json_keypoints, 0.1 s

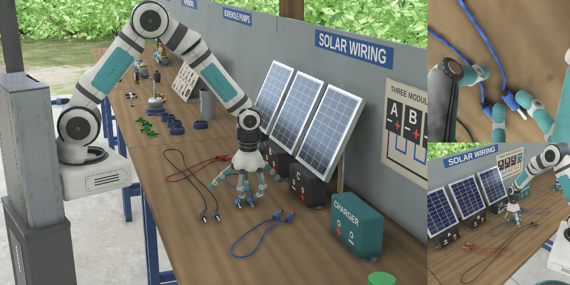R 522 -174 26, 3 7 -100, -39 -92 -7, 48, tips 0 -32 146, 113 -37 129, 18 26 146, -19 26 146, -113 -37 129. Base. Camera -402 -1512 719, 49 82 -31, 85 -52 -3
{"arm": {"points": [518.6, -182.5, 145.7, 535.3, -143.3, 28.5, 509.0, -205.3, 23.5], "thumb": [0.0, -32.1, 146.4], "index": [112.7, -36.6, 129.2], "middle": [18.5, 25.7, 146.4], "ring": [-18.5, 25.7, 146.4], "little": [-112.7, -36.7, 129.2]}, "base": [0.0, 0.0, 0.000]}

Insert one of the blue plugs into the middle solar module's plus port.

{"arm": {"points": [519.0, -181.5, 141.9, 535.9, -141.8, 24.8, 509.2, -204.8, 19.6], "thumb": [0.0, -32.3, 146.0], "index": [112.8, -36.6, 129.4], "middle": [18.8, 26.3, 146.5], "ring": [-18.8, 26.2, 146.5], "little": [-112.8, -36.7, 129.4]}}
